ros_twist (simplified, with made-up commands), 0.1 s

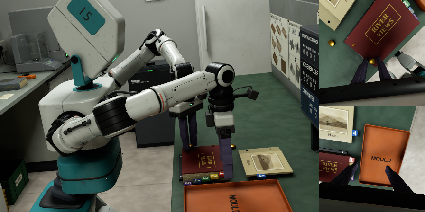R 503 -292 102, 1 0 -100, 2 -100 0, 96. L 399 -8 54, 0 0 -100, -63 -78 0, 31. Camera 443 -1336 608, -10 95 -29, 99 7 -11

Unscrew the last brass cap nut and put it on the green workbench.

right_twist: {linear: {x: 0.000, y: 0.000, z: 0.000}, angular: {x: 0.00, y: 0.00, z: 0.00}}
right_gripper: {position: 0.096}
left_twist: {linear: {x: 0.003, y: 0.000, z: -0.007}, angular: {x: 0.00, y: -0.01, z: -2.24}}
left_gripper: {position: 0.031}
